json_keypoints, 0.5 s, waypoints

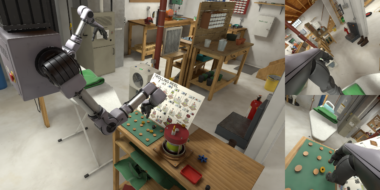R 529 -203 83, 0 0 -100, 33 95 0, 30, tips 15 24 124, 22 69 125, 5 69 125, -11 40 66, -27 38 59. L 593 424 416, 0 0 -100, -100 0 0, 96, tips 15 12 123, 26 -105 124, 5 -106 125, -16 -106 122, -40 -102 103. Base. Camera -188 -869 805, 61 61 -51, 73 -68 7
{"right": {"points": [528.6, -203.3, 202.8, 520.7, -226.4, 82.7, 537.0, -179.3, 83.0], "thumb": [14.8, 24.3, 124.4], "index": [22.4, 68.9, 125.2], "middle": [5.0, 69.4, 124.9], "ring": [-11.3, 39.6, 66.3], "little": [-27.1, 37.6, 59.5]}, "left": {"points": [592.7, 424.4, 535.6, 534.7, 424.5, 415.6, 650.7, 424.5, 415.6], "thumb": [15.0, 12.0, 123.1], "index": [25.9, -105.4, 124.4], "middle": [5.0, -106.2, 125.3], "ring": [-16.1, -106.4, 121.7], "little": [-39.7, -102.0, 103.2]}, "base": [0.0, 0.0, 0.000]}

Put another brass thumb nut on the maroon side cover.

{"right": {"points": [526.5, -184.4, 181.5, 522.5, -208.3, 61.3, 530.8, -159.1, 61.6], "thumb": [14.7, 25.0, 124.5], "index": [22.0, 68.5, 124.7], "middle": [5.0, 68.8, 125.1], "ring": [-11.3, 39.5, 66.4], "little": [-27.3, 37.4, 59.1]}, "left": {"points": [592.7, 424.5, 535.3, 534.7, 424.5, 415.3, 650.7, 424.5, 415.3], "thumb": [15.0, 11.9, 123.1]}, "base": [0.2, -0.2, 0.000]}
